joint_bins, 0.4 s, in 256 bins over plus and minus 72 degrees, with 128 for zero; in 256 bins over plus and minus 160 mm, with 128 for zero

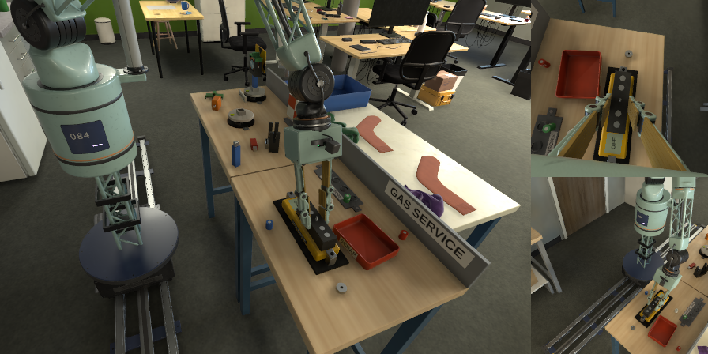R joints -44 53 96 -43 21 -96, 752 570 79, 36 0 -93, -1 -100 0, 40. Torso joints 290. Camera 1197 209 646, -71 33 -62, 38 92 5

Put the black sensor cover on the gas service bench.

128 127 128 129 128 127 48 128
